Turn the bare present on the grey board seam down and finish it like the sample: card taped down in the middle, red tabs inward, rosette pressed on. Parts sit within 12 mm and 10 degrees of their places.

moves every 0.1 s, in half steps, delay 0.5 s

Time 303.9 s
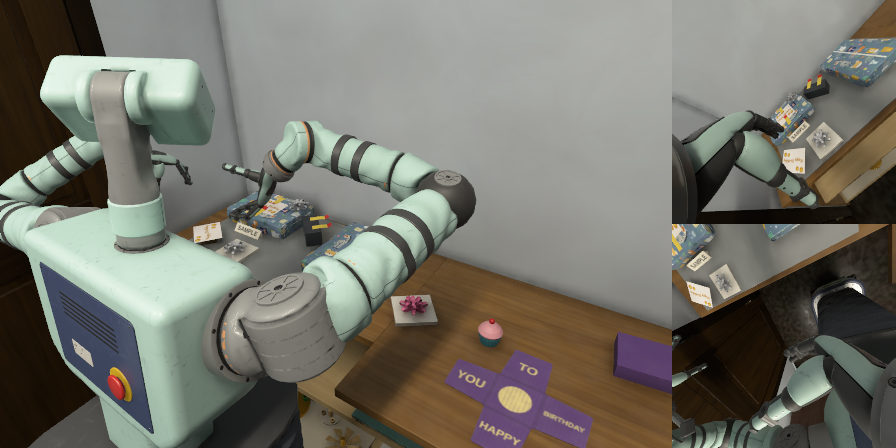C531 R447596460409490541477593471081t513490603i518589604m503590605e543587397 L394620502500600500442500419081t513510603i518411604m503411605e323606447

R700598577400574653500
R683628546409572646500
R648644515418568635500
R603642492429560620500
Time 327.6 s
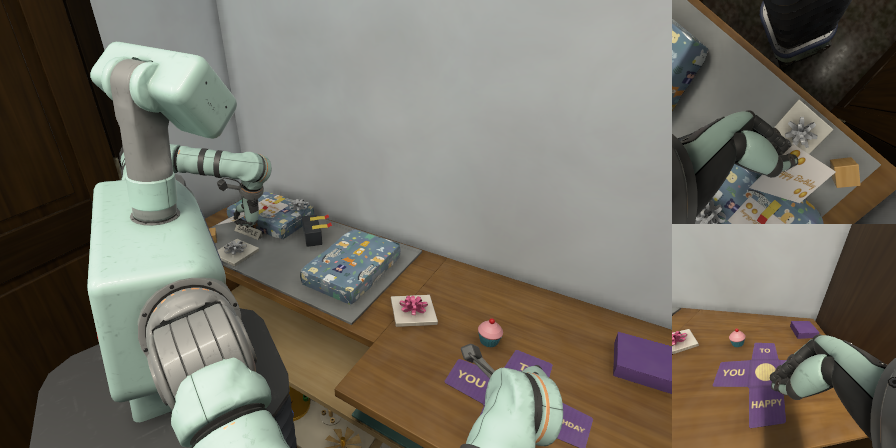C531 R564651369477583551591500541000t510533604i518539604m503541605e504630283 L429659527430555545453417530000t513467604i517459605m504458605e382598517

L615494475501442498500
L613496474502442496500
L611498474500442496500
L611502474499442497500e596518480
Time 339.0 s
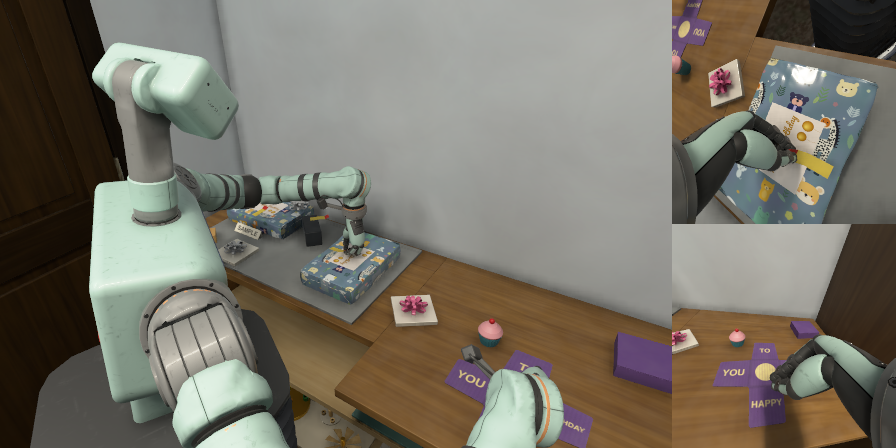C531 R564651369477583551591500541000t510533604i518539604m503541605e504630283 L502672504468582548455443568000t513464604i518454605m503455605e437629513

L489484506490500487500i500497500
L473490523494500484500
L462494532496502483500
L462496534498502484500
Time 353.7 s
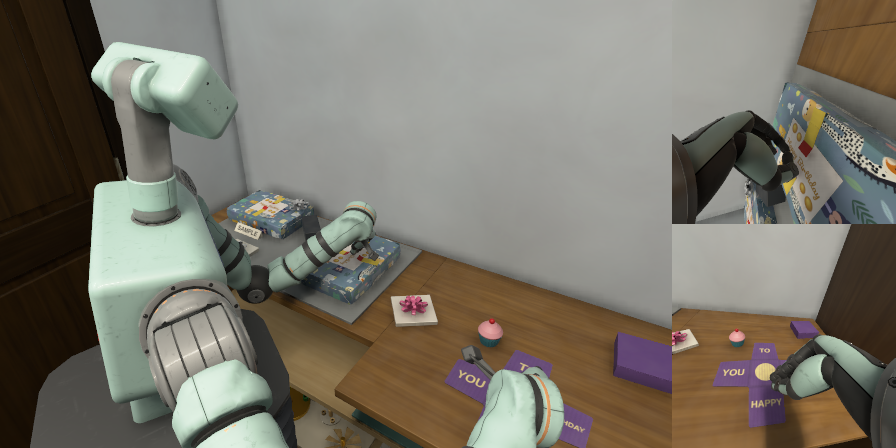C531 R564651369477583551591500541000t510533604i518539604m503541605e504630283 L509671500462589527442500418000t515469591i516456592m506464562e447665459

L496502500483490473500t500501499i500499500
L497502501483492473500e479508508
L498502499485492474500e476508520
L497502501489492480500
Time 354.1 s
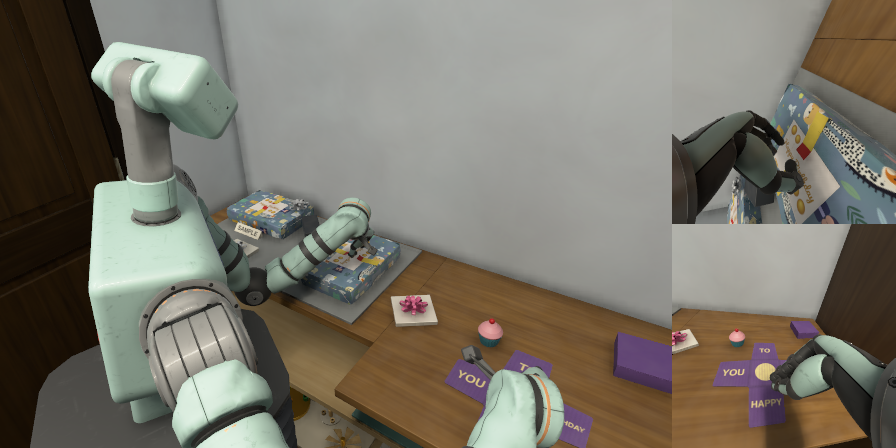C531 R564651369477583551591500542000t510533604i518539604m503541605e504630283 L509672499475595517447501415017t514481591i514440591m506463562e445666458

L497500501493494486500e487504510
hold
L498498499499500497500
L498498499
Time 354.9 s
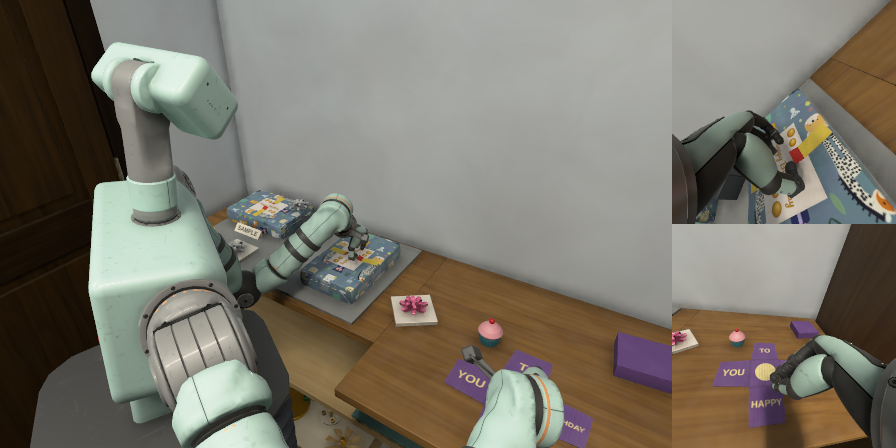C531 R564651369477583551591500541000t510533604i518539604m503541605e504630283 L510673498500600501455501411019t514482590i514439591m506463562e439669459

L497514501497500501500e488500519
L497512501e491500516
hold
hold
L497498501t500499500i500501500
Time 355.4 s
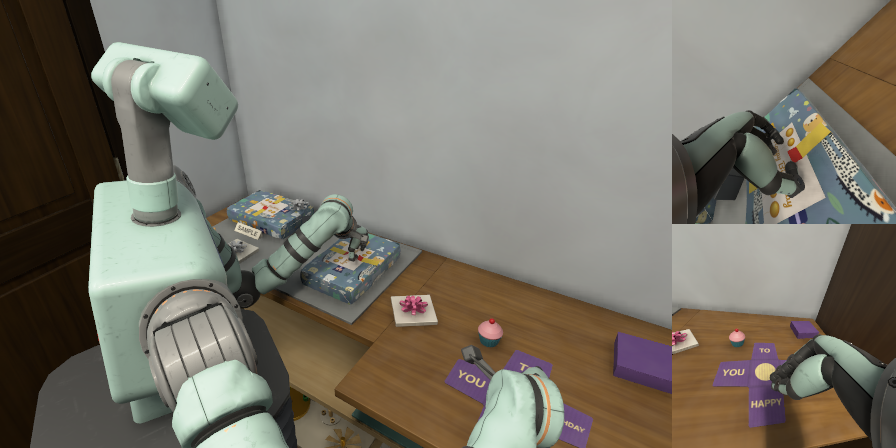C531 R564651369477583551591500542000t510533604i518539604m503541605e504630283 L510675498500600500455500411019t514482590i514439591m506463562e437669461

Lt501495500i501505500
Le497498512
L497496501
Li500504500
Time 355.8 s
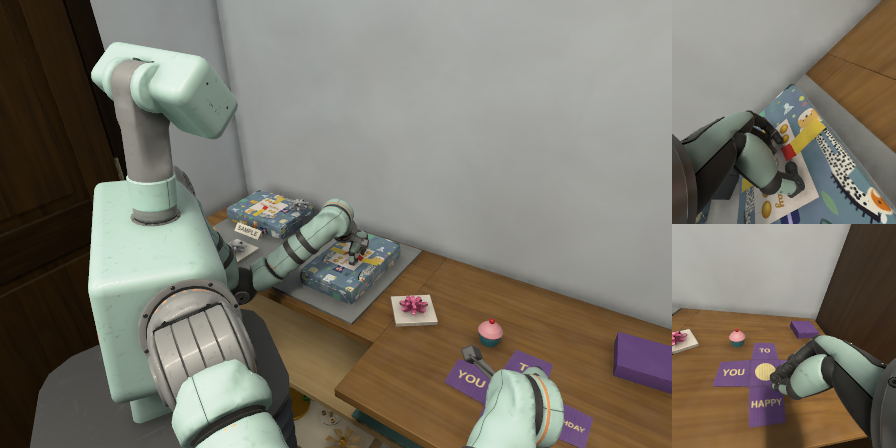C531 R564651369477583551591500541000t510533604i518539604m503541605e504630283 L510677498500600499455499411018t514482590i514439591m506463562e436669463

Lt500498500i500504500
Li500504500
Lt500497500i500505500
Lt500501500i500502500
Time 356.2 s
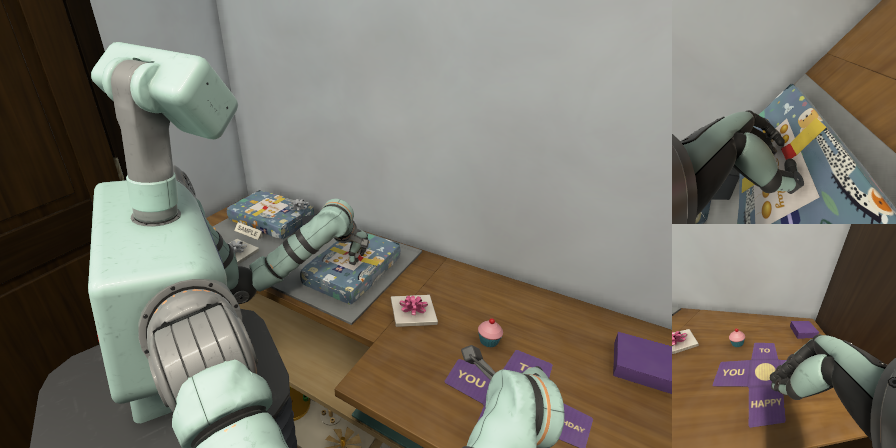C531 R564651369477583551591500541000t510533604i518539604m503541605e504630283 L510677498499600499455499411012t514478590i515444591m506463562e436669464

Lt500499499i500501499
Lt500498499i500502499m500500498
Lm500500497
hold
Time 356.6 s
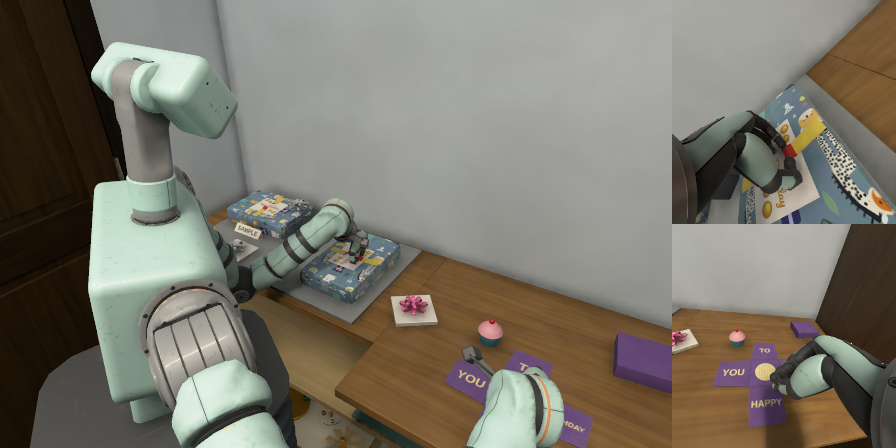C531 R564651369477583551591500541000t510533604i518539604m503541605e504630283 L510677498500600499455499411007t514476590i515449592m506463562e436669464

Lm500500497
hold
hold
hold
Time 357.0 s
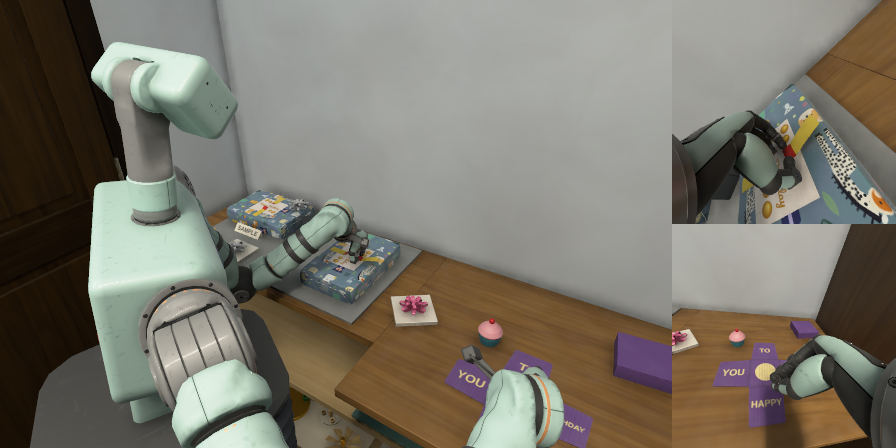C531 R564651369477583551591500541000t510533604i518539604m503541605e504630283 L510677498500600499455499411007t514475590i515449591m506463560e436669464

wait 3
L497490501e501498507
L497482501504502502500e504494515
L497482501512506514500e512488527
L497484503517510527500e520484535
L495488507521512537500e527482524
L494492508524514541500e530484511
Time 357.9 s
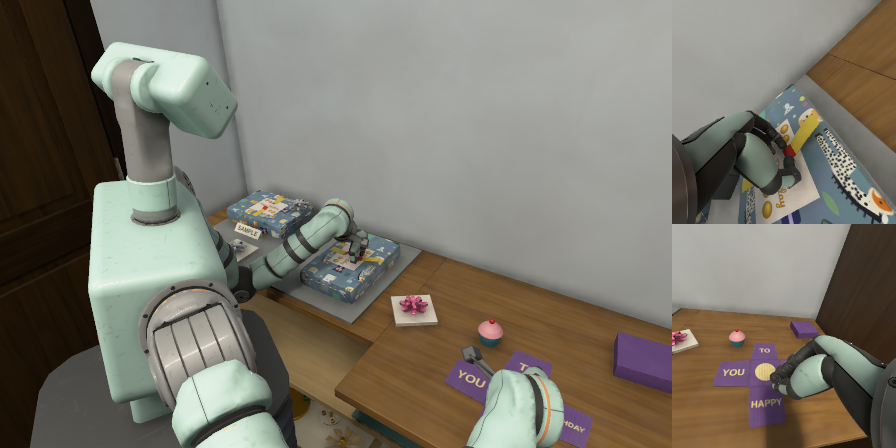C531 R564651369477583551591500541000t510533604i518539604m503541605e504630283 L510677498500600499455499411007t514475590i515449592m506463557e436668465

L493494506523514538500e525488507
L494494504520510530500
L497494503512506518500
L497498501
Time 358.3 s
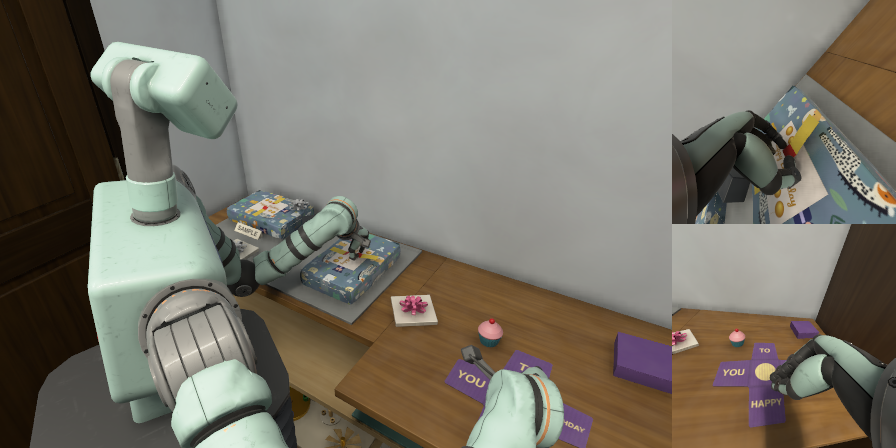C531 R564651369477583551591500541000t510533604i518539604m503541605e504630283 L509674499486599510450501413007t514475590i515449592m506463557e439665470

hold
hold
L498502499492502492500
L498506499487502484500
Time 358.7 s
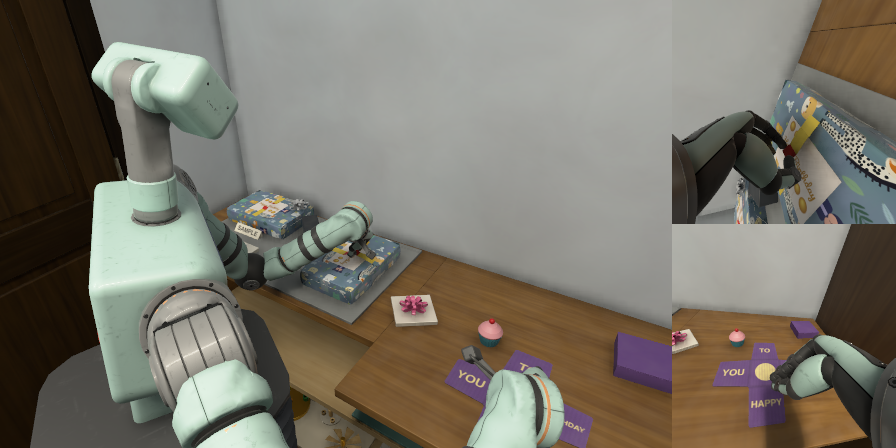C531 R564651369477583551591500541000t510533604i518539604m503541605e504630283 L508672501463589527443501418007t514475590i515449592m506463557e443664471

L497508501486502481500
L497508503486502481500
L497508501486504483500
L497508501487504486500
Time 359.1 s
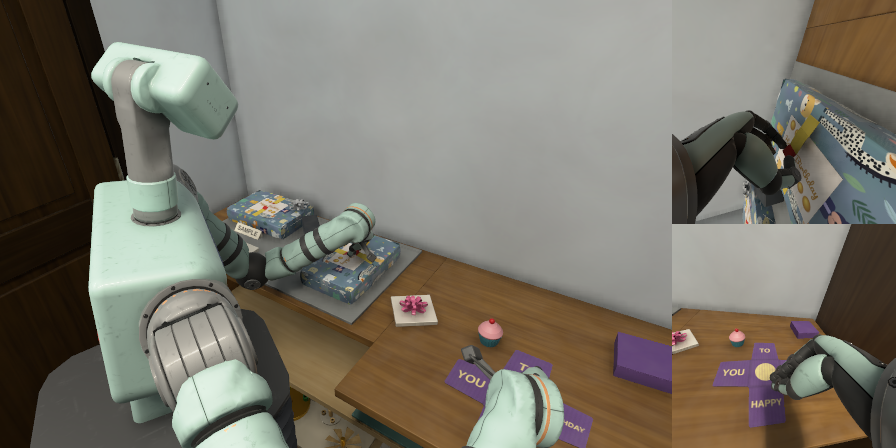C531 R564651369477583551591500542000t510533604i518539604m503541605e504630283 L508673501464590526442500419007t514475590i515449592m506463557e443664471

L497504501493502491500
hold
hold
Lt500499500
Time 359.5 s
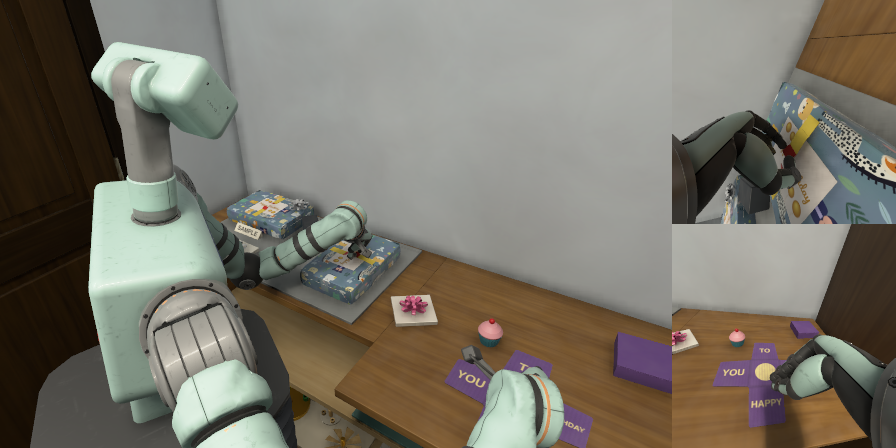C531 R564651369477583551591500542000t510533604i518539604m503541605e504630283 L508675500475595518440500420007t514475590i515449592m506463557e437665474

Lt500499500i500501500
Lt500501500i500499500
Lt500502500i500498500
Lt500503500i500497500
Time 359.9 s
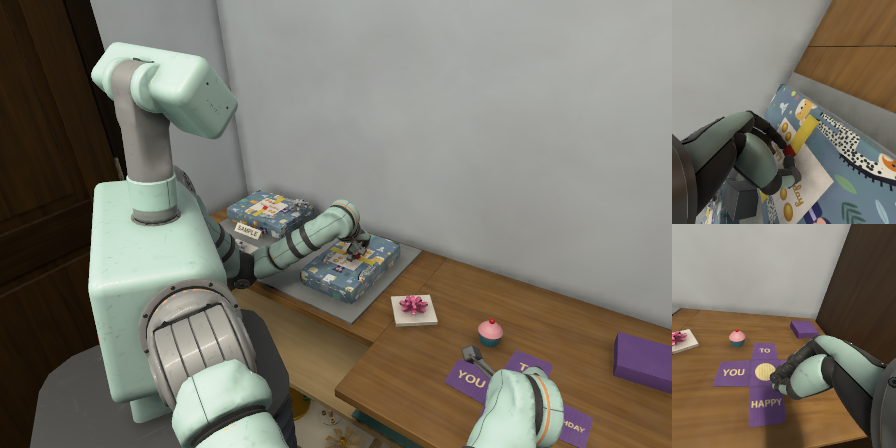C531 R564651369477583551591500541000t510533604i518539604m503541605e504630283 L508676500481597514439499421007t514475590i515449592m506463557e435665474

Lt500503500i500497500
Lt499506500i499493500m500500501
Li499493500m500500503
Lm500500504
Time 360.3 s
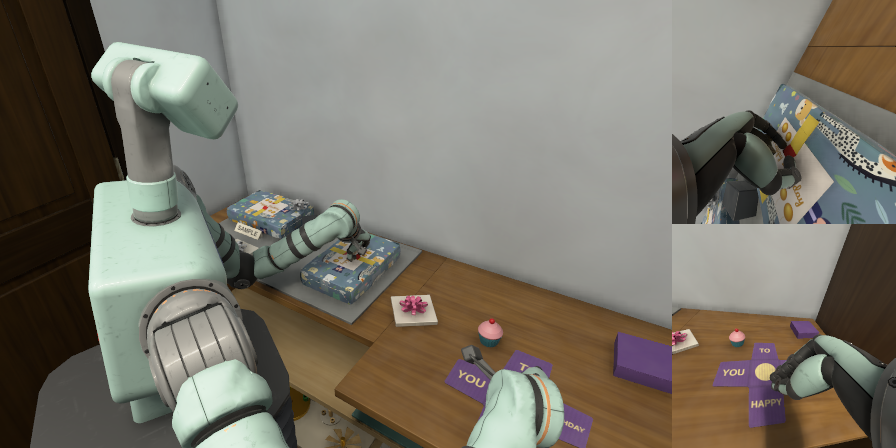C531 R564651369477583551591500542000t510533604i518539604m503541605e504630283 L508676500481597514439499421008t514476590i515448592m506463557e435665474

Lt500501500
Lm500500502
hold
hold
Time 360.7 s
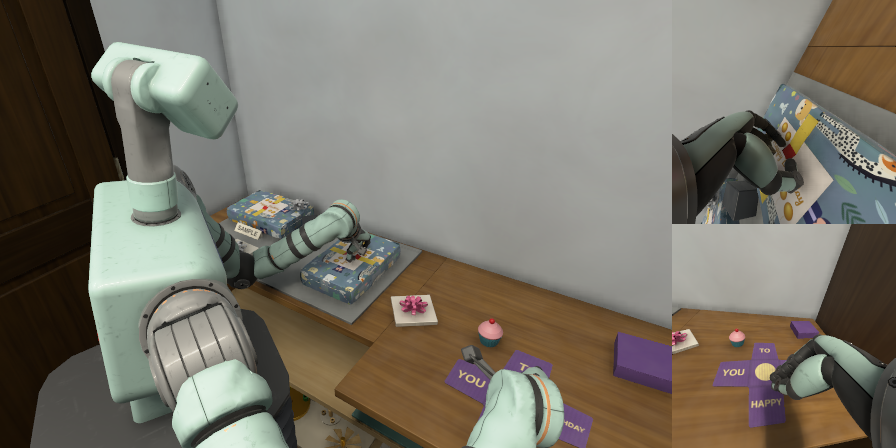C531 R564651369477583551591500541000t510533604i518539604m503541605e504630283 L508676500481597514439499421016t514481590i514442592m506463558e435665474

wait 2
L498496499
L501486498
L507478494e519494497
L517482486e527492494
L525490476e532492487
L524494475e527494488
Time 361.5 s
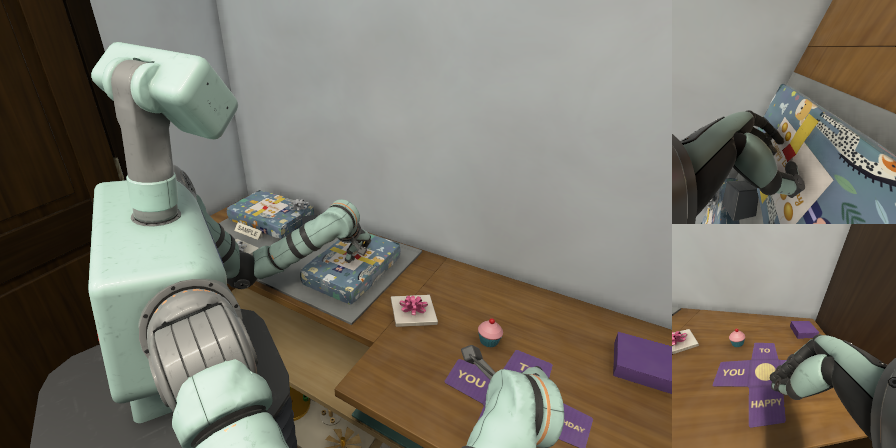C531 R564651369477583551591500541000t510533604i518539604m503541605e504630283 L508676500481597514439499421019t514482590i514439592m506463562e435665474

L519496482
L508496491
L501498498
hold
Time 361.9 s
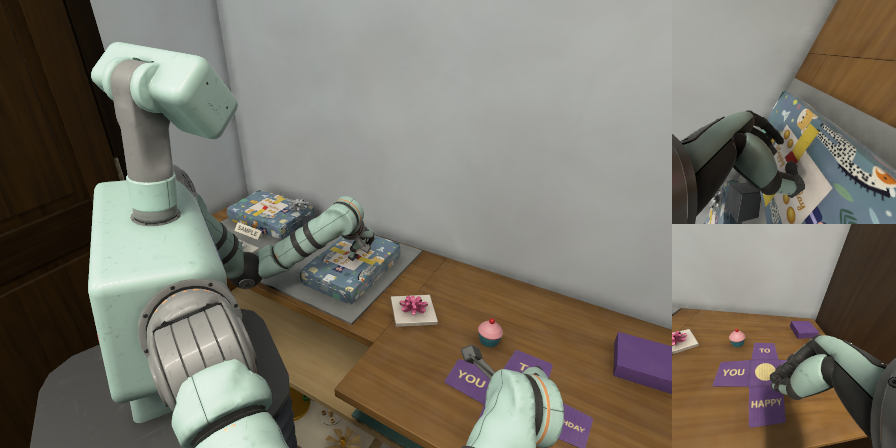C531 R564651369477583551591500541000t510533604i518539604m503541605e504630283 L512673497481597514439499421019t514482590i514439592m506463562e440664472

hold
L497500501t500497501i500503500
L500502500500498500500t501495500i501505500
L500504500i501505500
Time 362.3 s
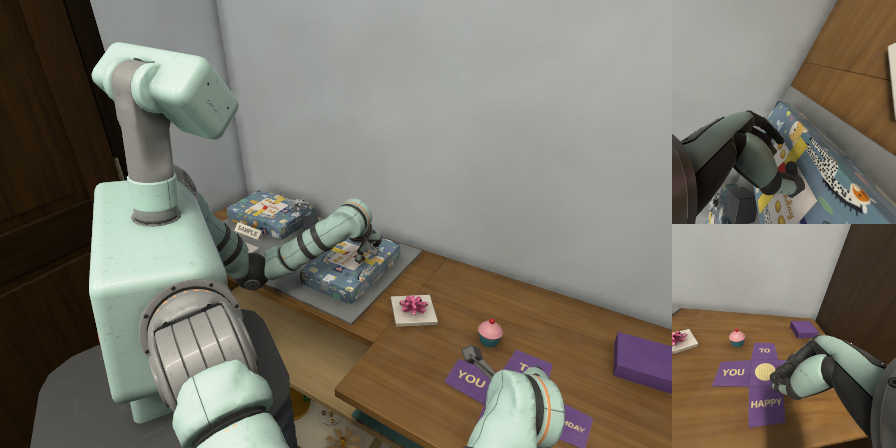C531 R564651369477583551591500542000t510533604i518539604m503541605e504630283 L515673494481597514439499421019t514482590i514439592m506463562e443664471

L500504500i501505500
L500504500t500498500i500505500
L500504500500498500500i500505500
L500504500t500498500i500505500
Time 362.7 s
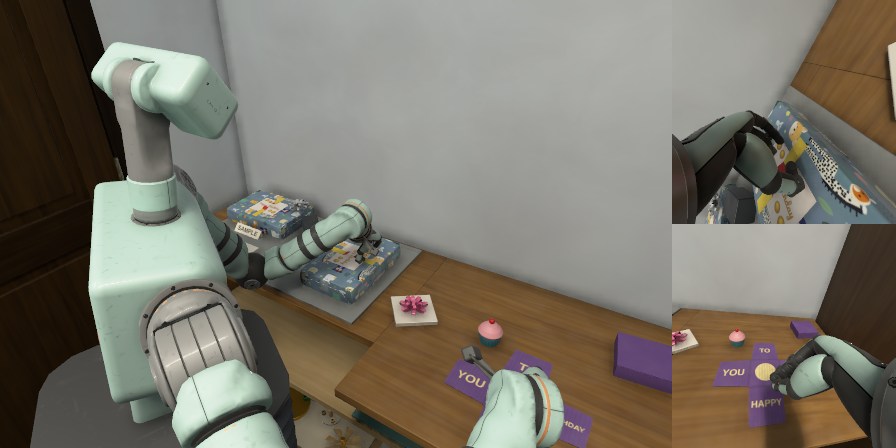C531 R564651369477583551591500541000t510533604i518539604m503541605e504630283 L515674495481597514440499420015t514480591i514442592m506463562e443664471

L500504500t500497500i501505500
L498506499t500496500i501505500
L498510499t500496500i501505500
L497512501i500505500
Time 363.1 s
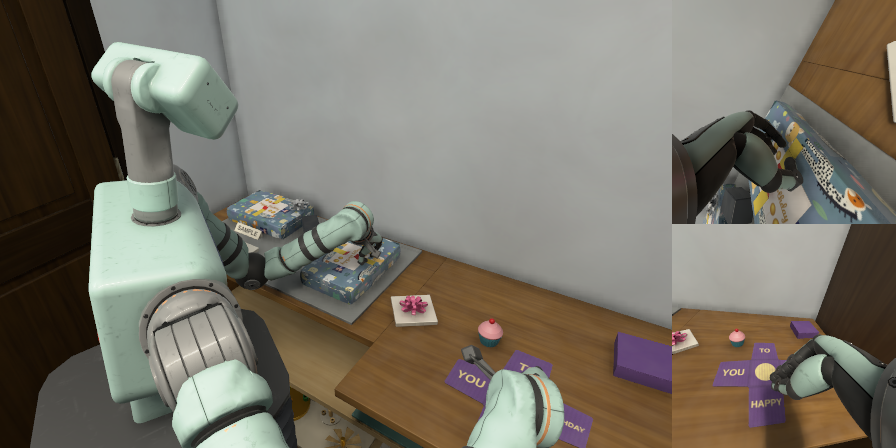C531 R564651369477583551591500541000t510533604i518539604m503541605e504630283 L516675494480597514440499420009t514477590i515448592m506463562e443664471

L496512500497500501500t500497500i500504500
L496512500t500498499i500502500
L497512501i500501499m500500499
hold
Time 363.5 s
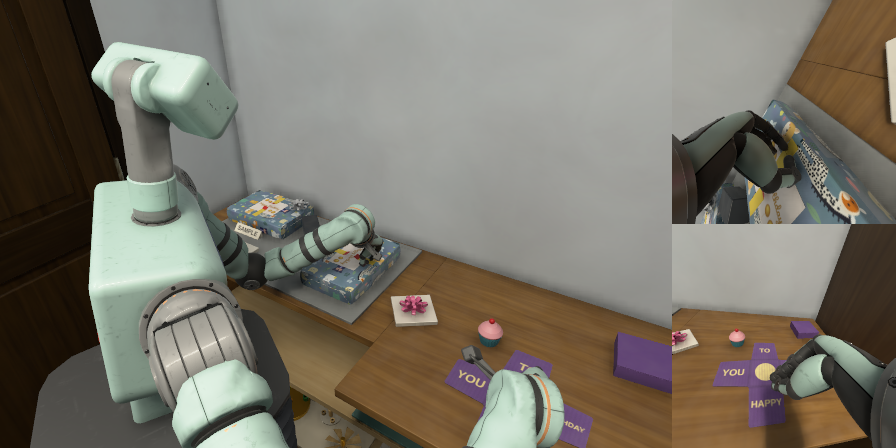C531 R564651369477583551591500542000t510533604i518539604m503541605e504630283 L516677494480597514441500419002t514473591i516453591m506463562e443664471

Lt501498499m500500498
L497506501
L497492501
L497478503
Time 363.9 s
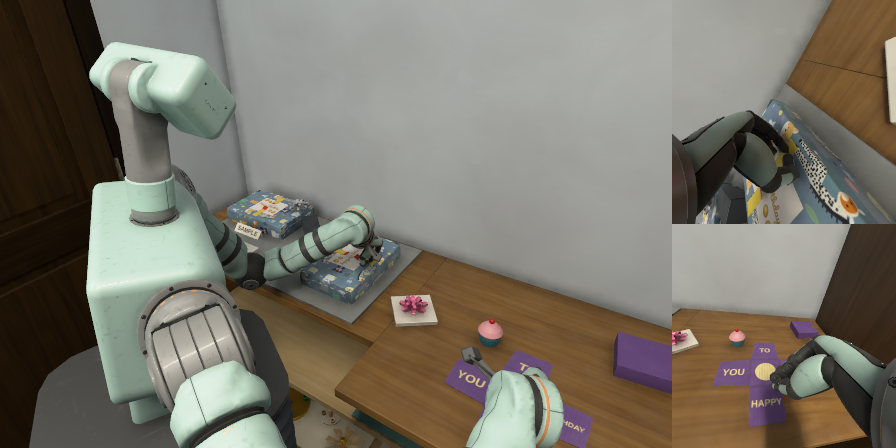C531 R564651368477583551591500542000t510533604i518539604m503541605e504630283 L516677494480597513441499419000t514472590i516456590m506463562e443664471

L488472508t500497500i500502501
L479478513t500497499i500503500m500500499
L480492511t500498502i500500502m500500503
L489498506t500496501i500500501
hold
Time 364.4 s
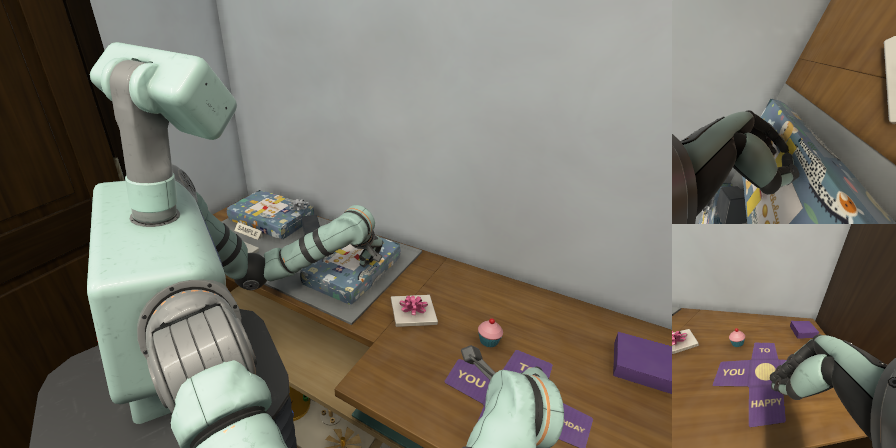C531 R564651369477583551591500541000t510533604i518539604m503541605e504630283 L516677494480597513441498419000t515471589i516457589m506463560e444664470

L497498501t500495500
Lt500498499i500503499m500500499
Lm500500498
L492500503m500500497
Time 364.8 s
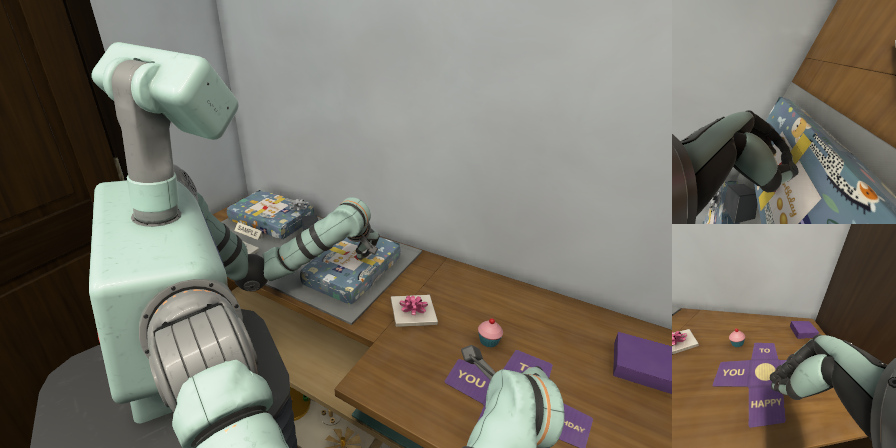C531 R564651369477583551591500541000t510533604i518539604m503541605e504630283 L513673496480597513441499419000t515468590i516458591m506464561e442664470

L488504508m500500497
L488512508501502498500
L492518503m500500498
L497518503
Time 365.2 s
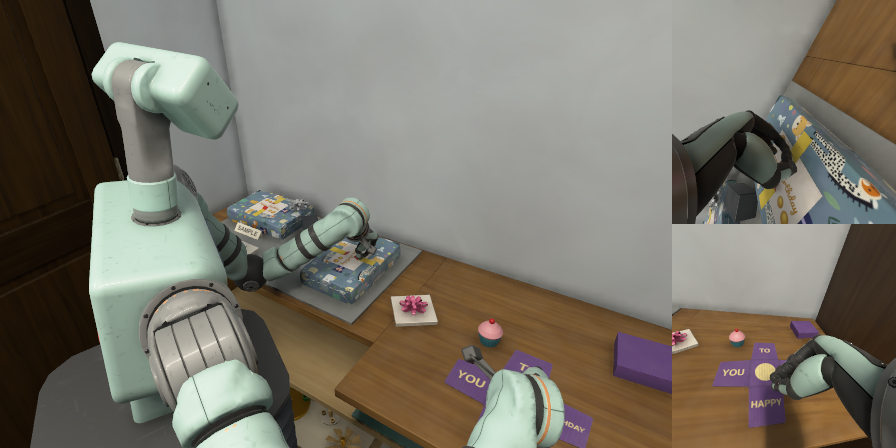C531 R564651369477583551591500542000t510533604i518539604m503541605e504630283 L513674496480597513441498419000t515466591i516457592m506464562e442664470

L499512502
L498510499t501493497i501505497
L498510499499500502500t502487493i502511493m500500499
Lt503483489i503515489m500500498
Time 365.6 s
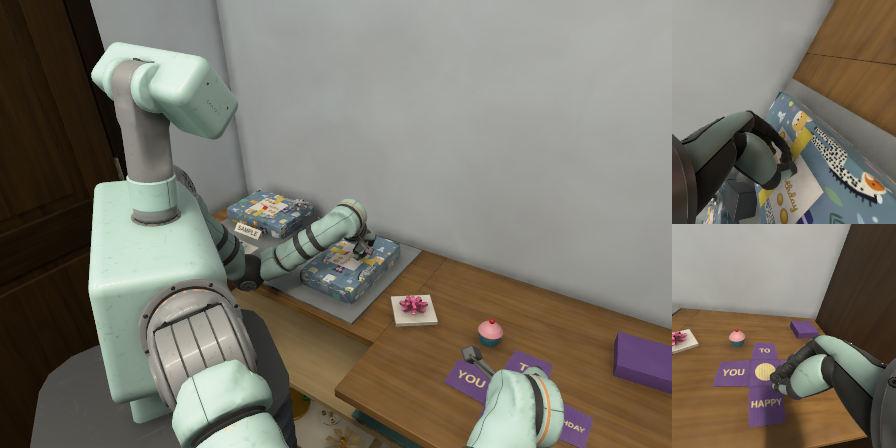C531 R564651369477583551591500542000t510533604i518539604m503541605e504630283 L511676497481597514440499420000t514467591i516458592m506463559e438665472

Lm500500497
L498494499
L498474499t503484490m500500498
L499468502m500499498
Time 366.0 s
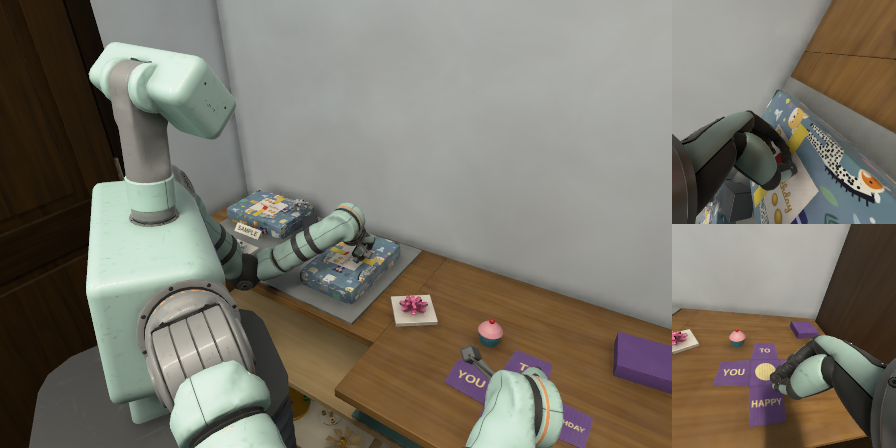C531 R564651369477583551591500542000t510533604i518539604m503541605e504630283 L511677497481597514440500420000t514467590i516458590m506463558e438665472

hold
L496494498t503483489
Lt503484489m500499499
Lt502489493i502510493m500500498
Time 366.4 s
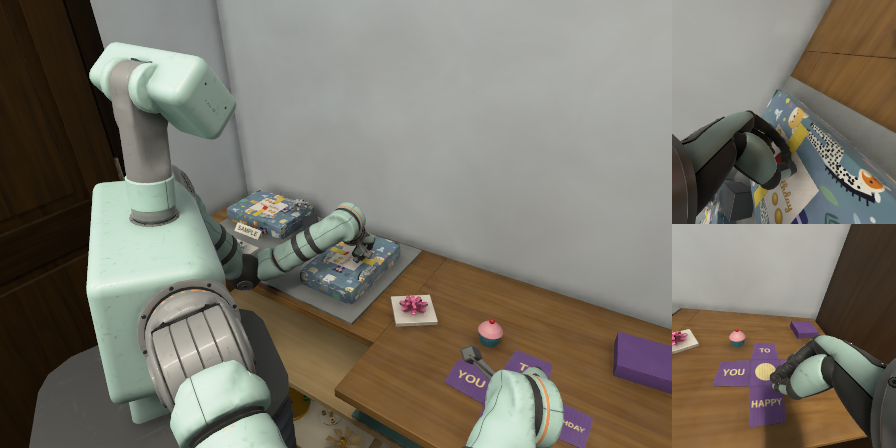C531 R564651369477583551591500541000t510533604i518539604m503541605e504630283 L511676497480597513440499420000t515466590i517459591m506463555e440665471

L497488501t501493496i501506496m500500498
L497476501t500499499i500501499m500500498
L497472501t500500499i500500499m499500500
L497472501i500500499m500500502e515494500
